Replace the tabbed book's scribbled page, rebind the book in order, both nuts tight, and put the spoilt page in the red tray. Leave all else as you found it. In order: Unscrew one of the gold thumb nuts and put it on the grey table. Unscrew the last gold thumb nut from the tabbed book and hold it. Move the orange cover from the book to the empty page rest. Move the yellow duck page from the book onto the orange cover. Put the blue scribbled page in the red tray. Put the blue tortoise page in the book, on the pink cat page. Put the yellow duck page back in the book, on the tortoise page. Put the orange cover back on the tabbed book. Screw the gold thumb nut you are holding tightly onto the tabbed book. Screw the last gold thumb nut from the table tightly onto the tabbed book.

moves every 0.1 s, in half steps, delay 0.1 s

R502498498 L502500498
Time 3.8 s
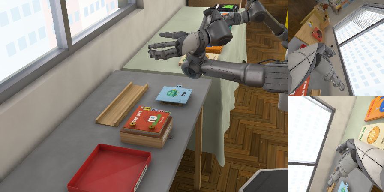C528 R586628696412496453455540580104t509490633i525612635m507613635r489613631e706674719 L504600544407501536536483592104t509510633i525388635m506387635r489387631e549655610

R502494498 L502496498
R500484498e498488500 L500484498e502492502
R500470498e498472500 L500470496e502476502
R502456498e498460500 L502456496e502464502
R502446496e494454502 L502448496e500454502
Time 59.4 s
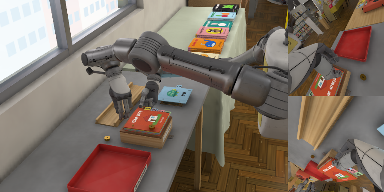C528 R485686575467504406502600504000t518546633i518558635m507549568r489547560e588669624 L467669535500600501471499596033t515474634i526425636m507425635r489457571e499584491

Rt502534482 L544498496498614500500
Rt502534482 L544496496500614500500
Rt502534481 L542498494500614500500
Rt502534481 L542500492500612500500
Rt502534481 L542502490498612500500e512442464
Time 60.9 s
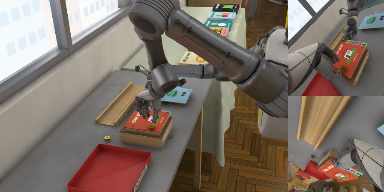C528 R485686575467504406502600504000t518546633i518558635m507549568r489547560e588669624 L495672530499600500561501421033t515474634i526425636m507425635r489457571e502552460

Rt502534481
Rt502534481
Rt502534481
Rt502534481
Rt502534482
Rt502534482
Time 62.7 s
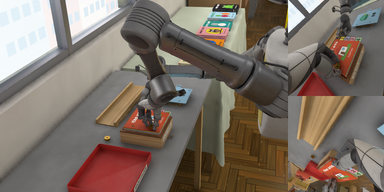C528 R485686575467504406502600504000t518546633i518558635m507549568r489547560e588669624 L495682531500600500556500417022t515469634i526432636m507430635r489457571e496561460

Rt502534482 Lt500495498i499502499m500501499r500500499
Rt502534481 L500498498t501487497i499506498m500504498r500500497
Rt502534481 Lt502482495i499509497m500508497
Rt502534481 L502498498500492500500t501485496i499507498m499506498r500500497
Rt502534481 L502498498500464500500t501486496r500500497
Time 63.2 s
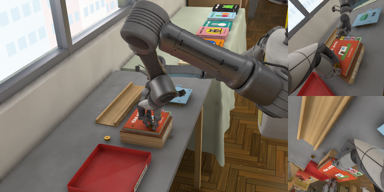C528 R485686575467504406502600504000t518546633i518558635m507549568r489547560e588669624 L495682530500600500557500418017t516467634i526435635m507433634r489457569e496561460

Rt502534482 L502498500500430500500t501489497i499505499m500504499r500500497e498520536
Rt502534482 L500498500500402500500t500489497r500499497e506522564
Rt502534482 L500498500500384500500t501488496i499506498r500499497
Rt502534481 L502498498498376500500t501485496m500505498r500499497
Rt502534481 L502498498498374500500t501483495i499507497m499506497r500499497e512540582
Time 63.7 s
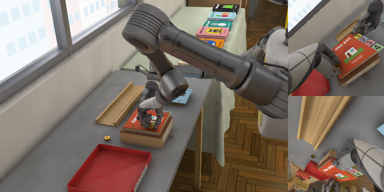C528 R485686575467504406502600504000t518546633i518558635m507549568r489547560e588669624 L495682530501600501598499479017t516467634i526435635m507433635r489456564e497568474

Rt502534481 L502498498498372500500t501484495
Rt502534481 L502498498498372500500t501484495r500499498
Rt502534481 L502498498498372500500t501484495i498507498m500506498r500499499
Rt502534481 L502498498498374500500t501485495r500498499
Rt502534481 L502498498500374500500t501485495e488560514
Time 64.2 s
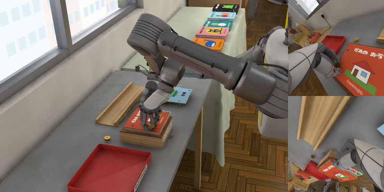C528 R485686575467504406502600504000t518546633i518558635m507549568r489547560e588669624 L495682530500600500570499572016t516466634i526435635m506433634r489454561e498577485

Rt502534481 L502498498500374500500t501485495
Rt502534481 L500498498500374498500t500485495m500507497
Rt502534481 L500498498502376498500t500485496
Rt502534481 L502498496502376500500t500486496e472542456
Rt502534481 L502498496500376500500t500486496
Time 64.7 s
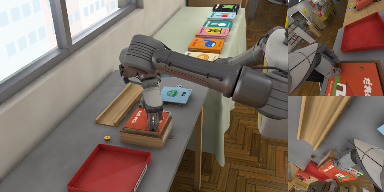C528 R484686575467504406502600504000t518546633i518558635m507549568r489547560e588669624 L495682531500600500456500590016t516466634i526435635m507433635r489453560e491593480

Rt502534481 L502498498500374500500t500485495
Rt502534481 L500498498502374500500t500485495
Rt502534481 L500498496502374500500t500485495
Rt502534481 L502500496504376500500t500485495e479498386
Rt502534482 L502500496504376500500t500485495
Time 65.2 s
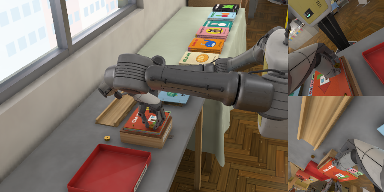C528 R485686575467504406502600504000t518546633i518558635m507549568r489547560e588669624 L495682530500600499401500511016t516466634i526435635m507433634r489453560e485597462

Rt502534482 L500498498502374500500t500485496
Rt502534481 L500498498502374500500t500485496
Rt502534481 L500498498504378502500t500490497i499506498m500505498
Rt502534481 L502498498504392502500t500497499i500502499m500501499
Rt502534481 L502498498504414502500t500500499i500499500m500499500
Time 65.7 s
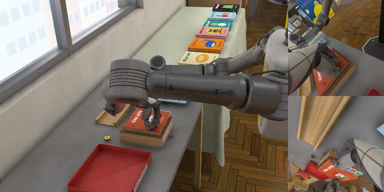C528 R485686575467504406502600504000t518546633i518558635m507549568r489547560e588669624 L495682530500600499455500411017t516467634i526435635m507433634r489453560e486585437

Rt502534482 L502498498502452500500t500500499
Rt502534481 L502498498502482500500t500500499i500498500m500499500
Rt502534481 Lt500501500m500499500
Rt502534481 Lt500503500i500496500m500497500
Rt502534481 L502498498500504502500t499506500i499492500m500495500r500502504
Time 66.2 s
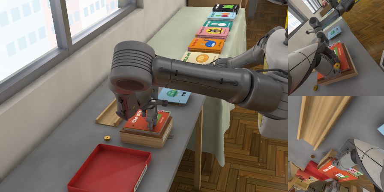C528 R484686575467504406502600504000t518546633i518558635m507549568r489547560e588669624 L495682530501600501484501401021t515469633i526432635m507431634r489453560e487579437

Rt502534481 L502498498498528502500t499504501m500495501r500501505
Rt502534481 L502496498498562502500i500496500r500501506
Rt502534481 L500498498500594500500r500501506
Rt502534481 L500498498500614498500e482574544
Rt502534481 L502498500500624498500r500502504
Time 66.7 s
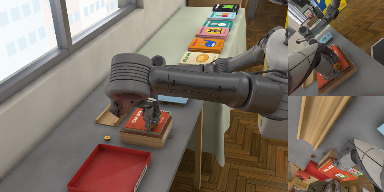C528 R485686575467504406502600504000t518546633i518558635m507549568r489547560e588669624 L495682530499600500448499415032t515473634i526425635m507426635r489455567e485588437

Rt502534481 L504494502500626500500
Rt502534481 L504496502500626500500r500501502
Rt502534481 L502496502498626500500
Rt502534481 L502498500498628502500
Rt502534481 L502498500498628502500e531494618
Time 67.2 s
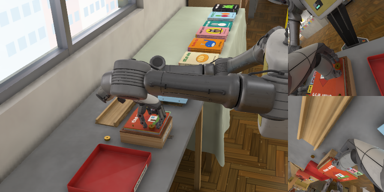C528 R485686575467504406502600504000t518546633i518558635m507549568r489547560e588669624 L495681531500600501400500508032t515473634i526425635m507425635r489457571e485597460

Rt502534481 L504498500496626502500
Rt502534481 L504498500496626502500
Rt502534481 L502498498498626502500e534466570
Rt502534481 L502498496498628502500
Rt502534481 L502496498498628502500
